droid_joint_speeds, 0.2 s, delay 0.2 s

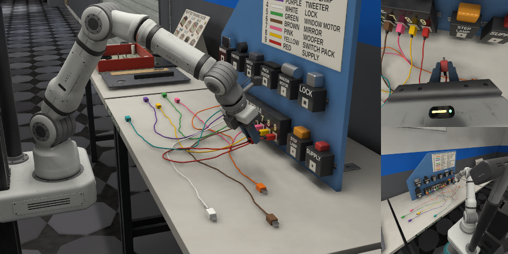R joints 42 28 88 34 52 -76, 593 -350 104, 50 14 -85, 27 -96 0, 17. Torso joints 365. Base. Camera 36 -1516 604, 29 90 -34, 95 -31 -1

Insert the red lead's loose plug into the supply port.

[0.11, 0.47, -0.80, -0.23, 0.10, 0.53, 1.00, 0.000, 0.000, 0.000, 0.00]
